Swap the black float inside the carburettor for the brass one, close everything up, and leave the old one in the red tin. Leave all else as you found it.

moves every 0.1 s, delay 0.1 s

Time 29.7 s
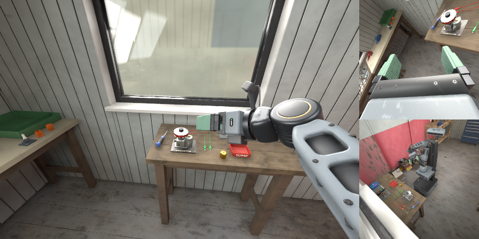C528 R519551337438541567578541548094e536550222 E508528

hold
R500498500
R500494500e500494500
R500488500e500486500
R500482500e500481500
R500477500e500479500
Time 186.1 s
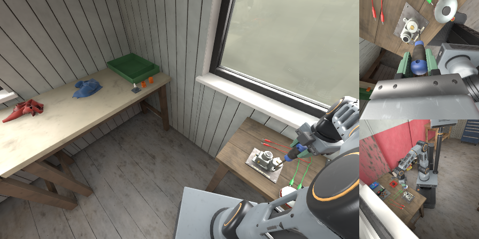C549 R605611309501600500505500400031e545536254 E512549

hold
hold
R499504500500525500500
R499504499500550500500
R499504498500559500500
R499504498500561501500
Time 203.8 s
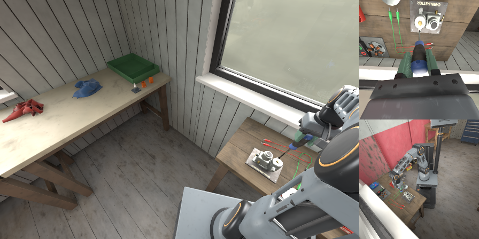C549 R615611320501600500418501557031e555538264 E512549

R499505502501560501500
R499505502501560500500
R500505503500560500500
R501505503500560501500
R501505502501560501500
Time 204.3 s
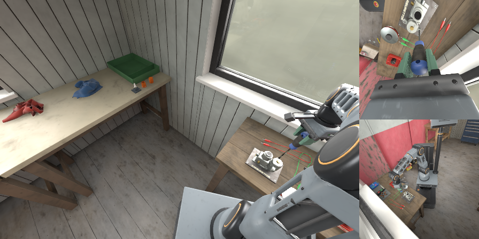C549 R615611321500600498515501599031e556539265 E512549

R501505501501560500500
R502505501501560500500
R502505501500560500500
R502505501500560500500
R502504500500555500500
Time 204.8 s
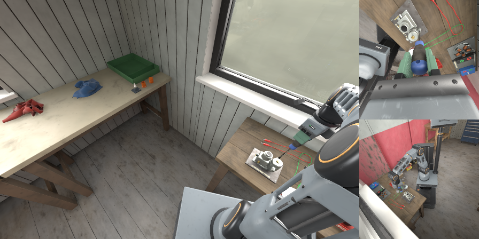C549 R616611322500600499596501528031e557539265 E512549

R502499500500534500500
R501495500500509500500
R499494500500478500500
R498497500500453500500
R498499500500443500500
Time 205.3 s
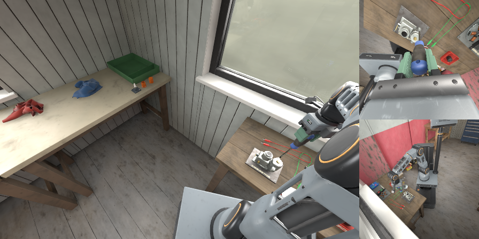C549 R616609322500600500599500513031e557539265 E512549

R498500499500442500500
R498500499500441500500
R498500499500441500500
R499499498499441500500
R500499498499441500500
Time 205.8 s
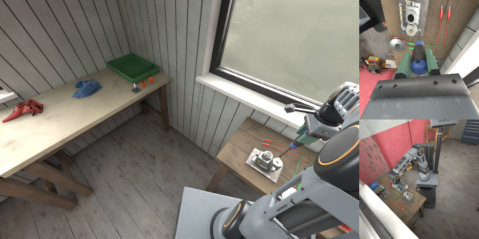C549 R615609321500600499532500595031e556539264 E512549

R500500498500442500500
R500500498500441500500
R500500498500441500500
R501500498500441500500
R502500498500441500500
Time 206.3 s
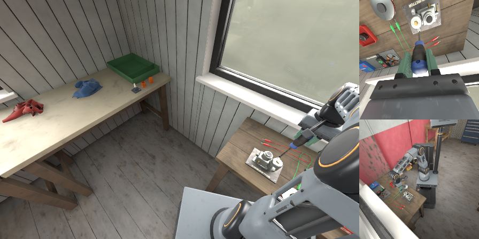C549 R615609320501600500429501570031e555538263 E512549

R502500499499440500500
R502500500499441500500
R502500500500441500500
R502500500500441500500
R502500500500441500500
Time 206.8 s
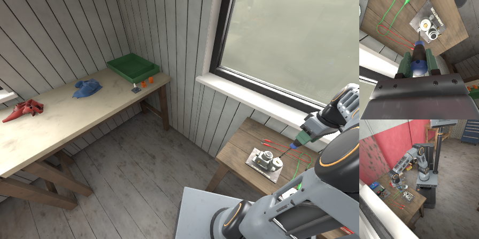C549 R616609320500600500406500467031e555538264 E512549

R502500501500440500500
R501499501500441500500
R501499502500442500500
R501500502501446500500
R500505501501466500500
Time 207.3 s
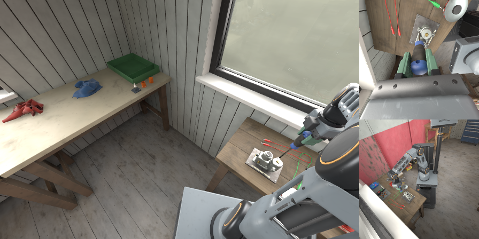C549 R617609320500600500488500401031e556539264 E512549

R500509500500487500500
R500507500
hold
hold
R500505499500526500500
R499505498500551500500
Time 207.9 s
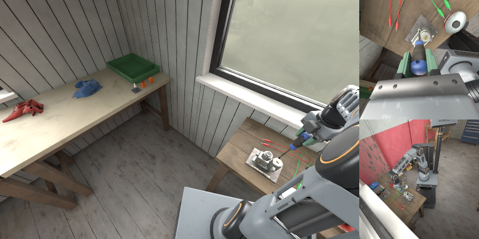C549 R617611321500600501510501400031e557539265 E512549

R499505498500559500500
R499505499500560501500
R498505499500561501500
R498505500500560501500
R497505500500560501500
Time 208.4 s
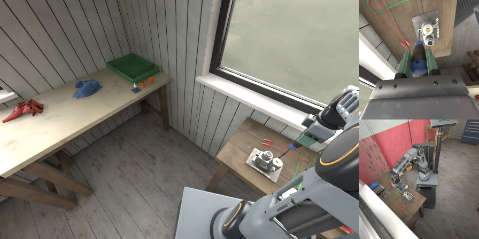C549 R616611320501600501419501441031e556538264 E512549

R498505501500560501500
R498505501500560501500
R498505501500560501500
R498505502500561501500
R498505502500561500500
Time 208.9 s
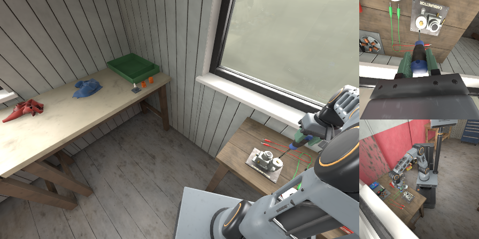C549 R615611320501600500412501547031e555538264 E512549

R499505502500560501500
R500505502501560501500
R500505502501560501500
R500505503501560500500
R501505502500560500500
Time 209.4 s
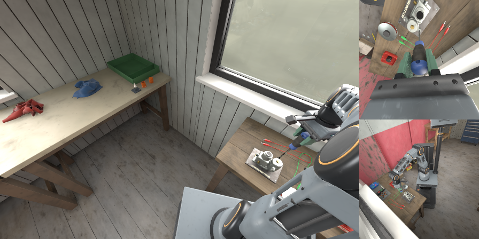C549 R615611321501600499504501600031e556539265 E512549

R502505502501560500500
R502505501501561500500
R502505501501561500500
R502505501501561500500
R502504500500556500500
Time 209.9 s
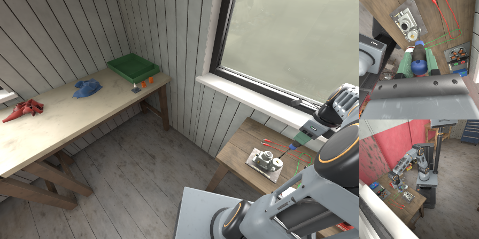C549 R616611322500600499592501539031e557539265 E512549

R502500500500536500500
R501495500500509500500
R499494500500478500500
R498497500500453500500
R498500500500443500500
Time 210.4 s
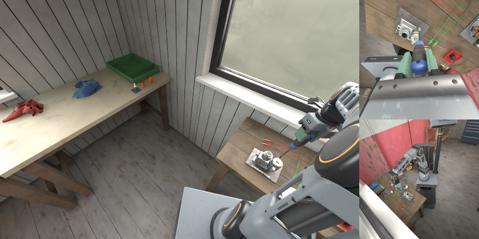C549 R616610322499600500600501503031e557539265 E512549

R498500500500441500500
R498499499500441500500
R498499499500441500500
R499500498500441500500
R500500498500441500500
